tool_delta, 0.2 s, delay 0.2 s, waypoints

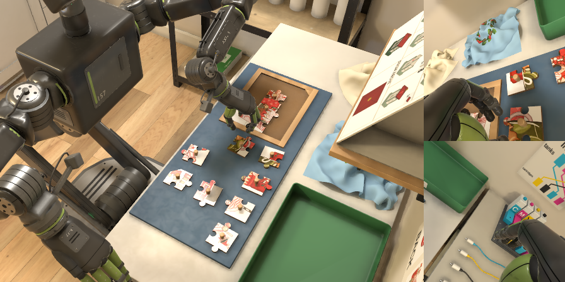R -206 783 344, 0 100 0, 86 0 -50, 96, tips 15 -12 123, 21 106 124, 4 106 125, -13 107 122, -28 104 102. L 87 939 826, 3 100 1, -100 3 6, 26, tips 15 -26 124, 24 -67 125, 6 -68 125, -10 -41 66, -21 -39 60. Base. Camera 1010, 0 77 64, 100 0 0

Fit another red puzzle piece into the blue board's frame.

R501499499500500500500 L548499500499502518499t500500500i500500500m500500499r500500500l500500500 B500500500
